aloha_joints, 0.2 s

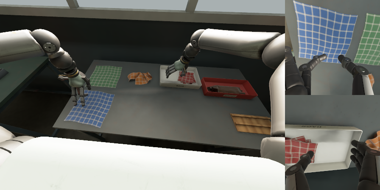R joints 103 26 -122 71 -56 17 43, 689 -195 915, 16 14 -98, -12 99 12, 101, tips 0 -61 145, 23 58 147, 0 58 147, -23 58 147. L joints 124 67 -128 115 -78 8 -45, 451 385 955, 1 0 -100, 100 0 1, 30, tips 0 24 145, 23 -102 129, 0 -23 146, -23 -102 129. Torso joints 728. Base. Head 5 56. Camera 126 7 1442, 55 5 -83, 9 -100 0
[2.167, 1.161, -2.240, 2.016, -1.363, 0.146, -0.779, 0.23, 0.000, 0.024, 0.145, 0.023, -0.102, 0.129, 0.000, -0.023, 0.146, -0.023, -0.102, 0.129, 1.801, 0.458, -2.123, 1.247, -0.980, 0.305, 0.752, 0.80, 0.000, -0.061, 0.145, 0.023, 0.058, 0.147, 0.000, 0.058, 0.147, -0.023, 0.058, 0.147, 0.728, 0.000, 0.000, 0.000, 0.086, 0.978]

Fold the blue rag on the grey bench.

[2.164, 1.161, -2.241, 2.015, -1.361, 0.144, -0.779, 0.24, 0.000, 0.025, 0.145, 0.023, -0.102, 0.129, 0.000, -0.023, 0.146, -0.023, -0.103, 0.129, 1.840, 0.447, -2.152, 1.333, -0.974, 0.310, 0.694, 0.80, 0.000, -0.060, 0.145, 0.023, 0.058, 0.147, 0.000, 0.058, 0.147, -0.023, 0.058, 0.147, 0.729, 0.000, 0.000, 0.000, 0.086, 0.978]
